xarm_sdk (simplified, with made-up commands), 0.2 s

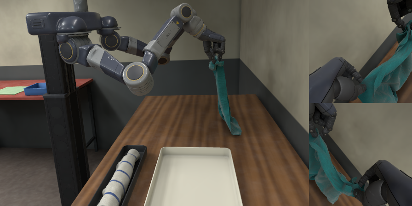R 617 -81 1176, 16 6 -99, 91 38 17, 0, tips 17 39 123, 16 55 124, 7 45 62, -10 43 56, -22 42 51. L 624 116 1165, 15 -7 -99, -92 36 -17, 0, tips 16 -44 124, 16 -60 125, 7 -45 63, -10 -43 56, -22 -42 51. Base. Camera 566 -1257 1351, -17 94 -28, 99 16 -6
right.set_servo_cartesian([617.5, -81.4, 1175.6, 170.4, 0.3, 112.5])
right.set_gripper_position(0)
right.move_thumb(17.2, 39.1, 123.1)
right.move_index(16.3, 55.3, 124.0)
right.move_middle(6.8, 45.1, 62.3)
right.move_ring(-10.0, 43.4, 55.7)
right.move_little(-21.8, 42.0, 50.9)
left.set_servo_cartesian([624.4, 116.2, 1165.2, -170.5, -0.3, -111.7])
left.set_gripper_position(0)
left.move_thumb(15.7, -44.2, 123.8)
left.move_index(15.6, -60.1, 125.3)
left.move_middle(6.8, -45.4, 62.5)
left.move_ring(-10.1, -42.6, 55.9)
left.move_little(-21.9, -41.9, 51.1)
base.move(0.0, 0.0, 0.0)

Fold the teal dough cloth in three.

right.set_servo_cartesian([624.0, -83.3, 1224.0, 169.5, -0.1, 112.5])
right.move_thumb(17.0, 51.4, 118.0)
right.move_index(18.5, 43.4, 119.0)
right.move_middle(6.7, 45.0, 63.1)
right.move_ring(-10.3, 42.8, 55.7)
right.move_little(-21.4, 41.9, 50.9)
left.set_servo_cartesian([632.1, 123.1, 1200.5, -169.4, -0.3, -111.7])
left.set_gripper_position(1)
left.move_thumb(16.9, -59.1, 117.8)
left.move_index(19.0, -43.0, 118.6)
left.move_middle(6.7, -45.2, 63.1)
left.move_ring(-9.8, -42.5, 55.9)
left.move_little(-21.4, -41.5, 51.6)
base.move(0.1, 0.0, 0.0)
